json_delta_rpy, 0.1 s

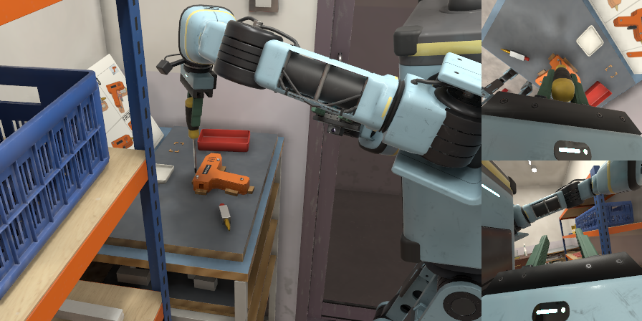R 259 10 1135, 6 87 48, 100 -9 3, 52. L 573 63 1081, 10 8 -99, 72 -70 2, 29. Base. Camera 16 989 1571, 37 -79 -49, -91 -42 0

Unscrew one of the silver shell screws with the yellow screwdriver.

{"left": {"position": {"x": 0.1, "y": -0.8, "z": -0.4}, "rotation": {"roll": 0.0, "pitch": 0.0, "yaw": -12.2}, "grip": 0.00}}
